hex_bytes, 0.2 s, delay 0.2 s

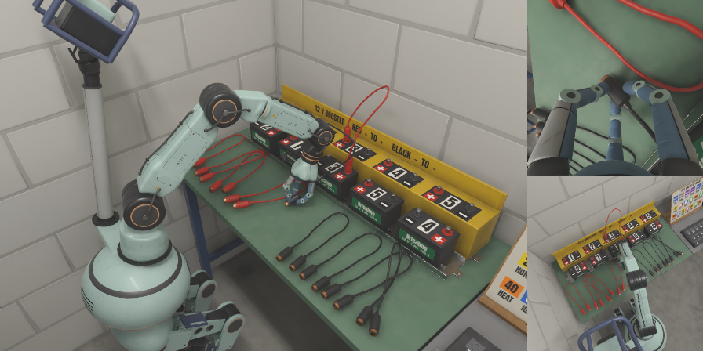R 57 916 1071, -34 93 -15, 85 37 37, 24, tips 0 -19 148, 19 11 148, -17 10 148. Base. Camera 949, -3 61 80, 100 5 0

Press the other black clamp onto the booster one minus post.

800800800800800800F028008187EC7F27FC7F98107F37F5800800800
